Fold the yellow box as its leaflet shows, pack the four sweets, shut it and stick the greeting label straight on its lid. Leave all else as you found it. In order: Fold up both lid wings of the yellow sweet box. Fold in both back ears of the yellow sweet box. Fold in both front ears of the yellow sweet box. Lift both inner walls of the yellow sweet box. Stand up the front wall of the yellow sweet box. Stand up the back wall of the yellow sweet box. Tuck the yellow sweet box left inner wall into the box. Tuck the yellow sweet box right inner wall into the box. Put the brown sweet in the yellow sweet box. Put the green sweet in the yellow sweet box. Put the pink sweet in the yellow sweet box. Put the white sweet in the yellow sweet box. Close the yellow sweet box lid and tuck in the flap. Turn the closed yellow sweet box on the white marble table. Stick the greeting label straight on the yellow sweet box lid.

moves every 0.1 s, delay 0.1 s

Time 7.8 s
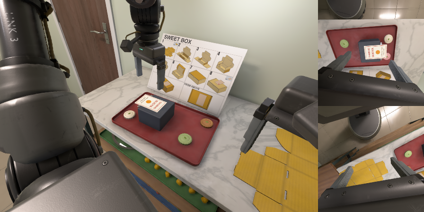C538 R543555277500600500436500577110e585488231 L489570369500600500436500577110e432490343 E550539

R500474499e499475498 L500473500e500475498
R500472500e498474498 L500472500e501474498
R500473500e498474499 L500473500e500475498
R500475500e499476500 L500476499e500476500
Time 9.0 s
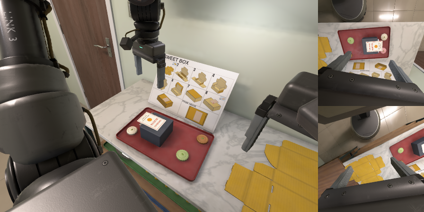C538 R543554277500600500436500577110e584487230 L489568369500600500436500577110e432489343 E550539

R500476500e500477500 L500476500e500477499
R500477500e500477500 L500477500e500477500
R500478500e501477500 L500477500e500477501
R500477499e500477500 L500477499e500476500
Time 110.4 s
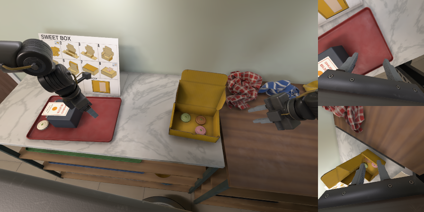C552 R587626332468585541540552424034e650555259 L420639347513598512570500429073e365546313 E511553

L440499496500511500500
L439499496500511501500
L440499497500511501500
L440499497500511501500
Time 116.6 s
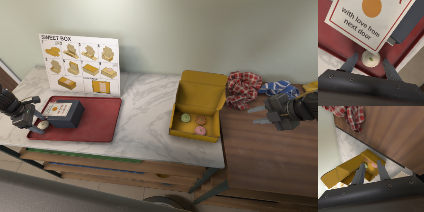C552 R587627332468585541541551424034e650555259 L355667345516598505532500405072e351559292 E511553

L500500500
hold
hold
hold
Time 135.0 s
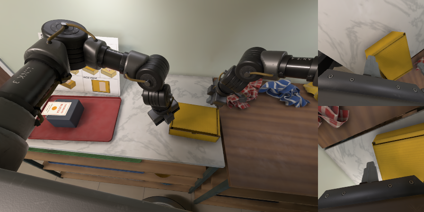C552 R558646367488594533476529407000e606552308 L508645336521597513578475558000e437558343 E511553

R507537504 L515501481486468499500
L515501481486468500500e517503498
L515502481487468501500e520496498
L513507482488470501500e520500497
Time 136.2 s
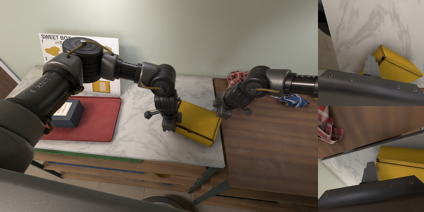C552 R565657357489594531476528407000e613560303 L512658336518598502518495598000e444569341 E511553

R497502463492498502500 L490500536507499498500
R492501464492498502500 L494499536507499499500
R487500465492499502500 L497499537507498499500
R483500468492499501500 L501500536508499498500
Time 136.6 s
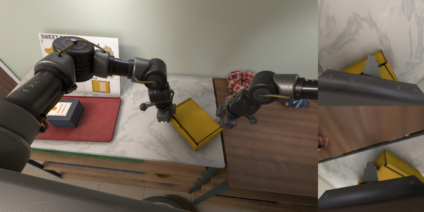C552 R564658342487597521478518404000e618559300 L509658349519597511516486598000e438568341 E511553

R479500470493499501500e492497506 L505501535508499498500
R475500472493498501500 L509501535508499498500
R472500475494499502500 L514501534508498498500
R474499478494499502500 L515498530507498499500
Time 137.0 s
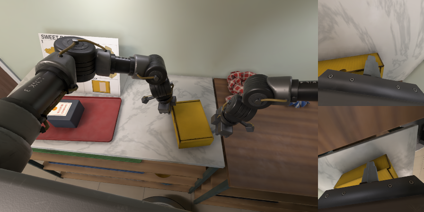C552 R556658331485598512479509403000e615558302 L511658363521595521514476596000e439568341 E511553

R486491486 L508490520505499499500
R501482495 L499482508e497484503
R506484499 L494484501e492486503
Le496494501
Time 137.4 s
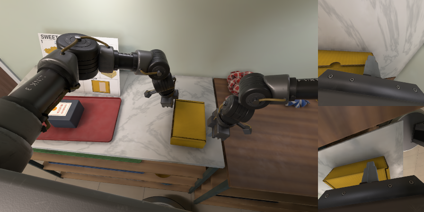C552 R551654326484598508480504402000e613557303 L513654370522594527513470595000e442566341 E511553

L499499499
hold
hold
hold
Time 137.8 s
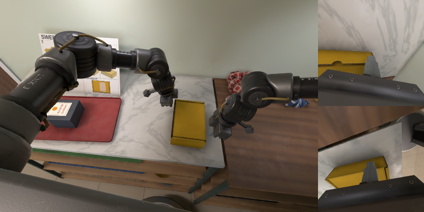C552 R552653326484598508480504402000e614556303 L512653370522594527513470595000e441565342 E511553

hold
R499499498
R499499498
hold
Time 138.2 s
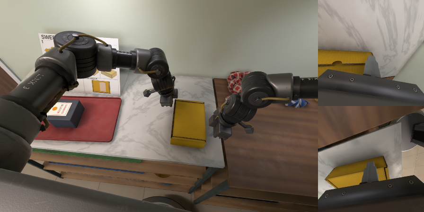C552 R552653326484598508480504402000e614556303 L512653370522594527513470595000e441565342 E511553

R500499500
hold
hold
R500490499 L498489499
R501477498500499500500 L494480497501501500500
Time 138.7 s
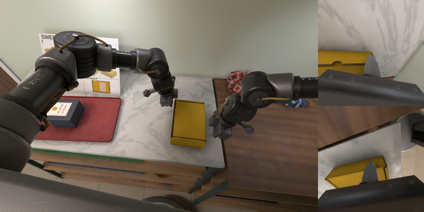C552 R552653326484598508480504402000e614555303 L512653370522594527513470595000e441565342 E511553

R507460500504494501500 L477478490507503499500
R516451503508487502500 L459486481514506499500
R528457507513480503500e540472466 L448490476518508497500
R536470510518474503500e547485456 L446491475519510496500
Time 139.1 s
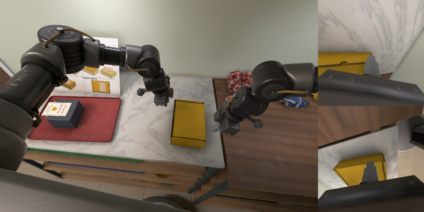C553 R554640326482598511487509401000e619547299 L504646366524591534516462591000e430561342 E511553

R542481511521471502500 L447491475519510495500e424507483
R543484511522471500500 L450492475518510495500
R540486511522474499500 L453492477517509494500
R535486510520477498500 L456493479515508494500
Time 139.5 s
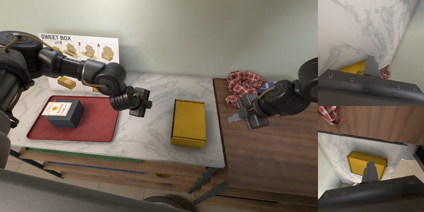C552 R569630330472592527522534408000e637543281 L484642357535579551524440576000e402564336 E511553

R527488507516482498500 L458493481514507494530
R516493505510489499500 L459493482514507493500
L458492484514508493500
L454491484516509491500
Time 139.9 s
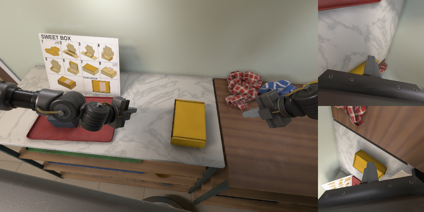C552 R581626333466585539544551426000e647546266 L469640348546565560526425561003e371577314 E511553

R500500500 L449491482517510490500
L446490478518510488500
L445489477518510487500
L443491479517509488500
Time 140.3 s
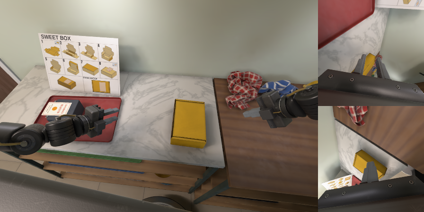C552 R581626333465585539544552427000e647546265 L450636341560546565522412542030e352576288 E511553

L442494484515506489500
L440499493511500492500
L439503501507493496500
L438505507505489499500
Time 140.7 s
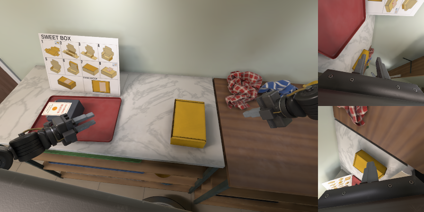C552 R581626334465585539544552427000e647546265 L428634335570525567511404524030e344567274 E511553

L439505508505488499500
L439506509505488499500
L439506509504487500500
L439506509504487500500
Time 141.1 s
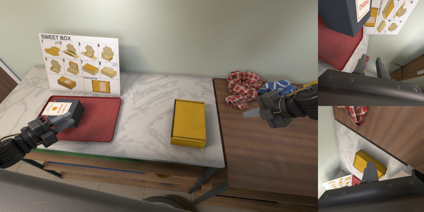C552 R581626333465585539544552427000e647546265 L404635337560519578507402519030e343565270 E511553

L438506509504487500500
L438507509504487500500e503512504
L438506509504487501500
L440505510505487501500
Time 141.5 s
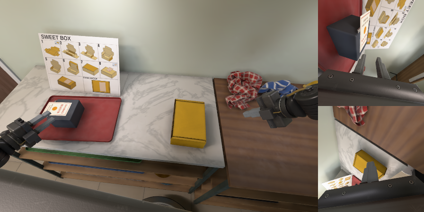C552 R581626333465585539544552427000e647546265 L381638341546515588504401515030e343567270 E511553

L439506509505487501500e504519497
L455505507503490501500e502516494
L477502503
L494501501
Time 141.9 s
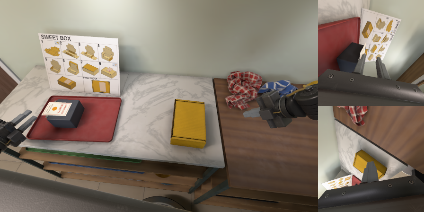C552 R581626333465585539544552427000e647546265 L359640344532511594503401511030e344574269 E511553

hold
hold
hold
L500500500
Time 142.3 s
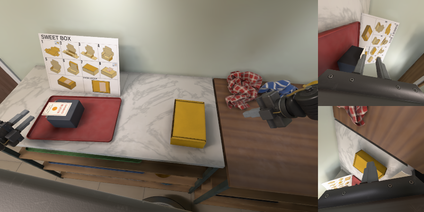C552 R581626333465585539544552427000e647546265 L357640344530511595503401510030e344574269 E511553

L500501500
L500501501
hold
hold
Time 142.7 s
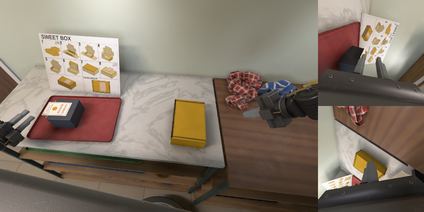C552 R581626333465585539544552427000e647546265 L357640344530511595503401510030e344574269 E511553

hold
L503511504
L507521509500499500500e506523500
L510524513e507526499
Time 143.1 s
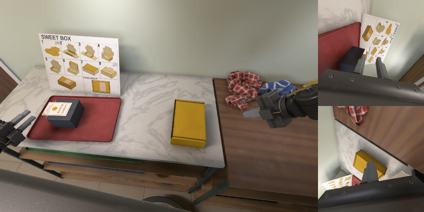C552 R581626334465585539544552427000e647546266 L358643345530511595503401510030e345575270 E511553

L510517514e505519498
L511510515500500500500e504511500
L511504514
L507501509
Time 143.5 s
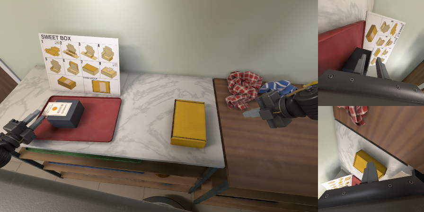C552 R581626333465585539544552427000e647546265 L362649351530510595503401510030e347583269 E511553

hold
hold
L500500500500500500470
L500500500
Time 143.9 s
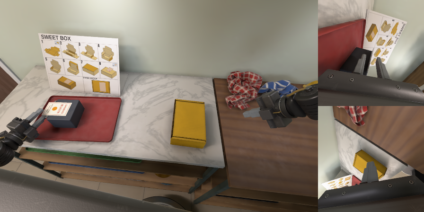C552 R581626333465585539544552427000e647546265 L363649353530511595503401510030e347584270 E511553

hold
hold
hold
hold
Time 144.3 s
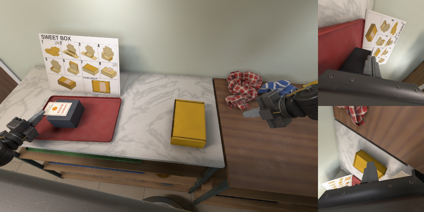C552 R581626334465585539544552427000e647546266 L363648353530510595503400510000e347584270 E511553

L500500500
L500488500
L500474500
L500463500
L500463499
